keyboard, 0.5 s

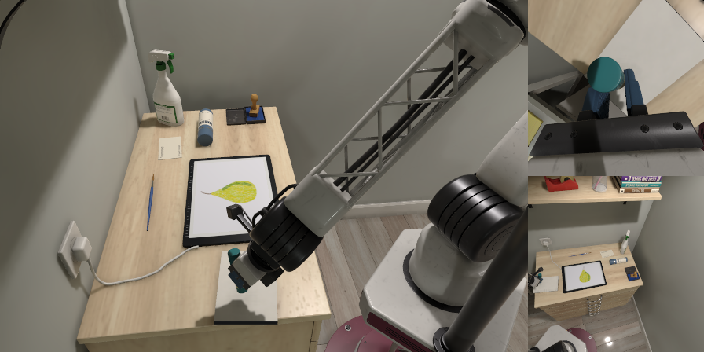R -41 621 442, -42 88 21, 62 11 78, 23. Camera 712, 0 64 77, 100 0 0

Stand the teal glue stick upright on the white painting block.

> d15 f11 s21 i12 q7 j9 x23
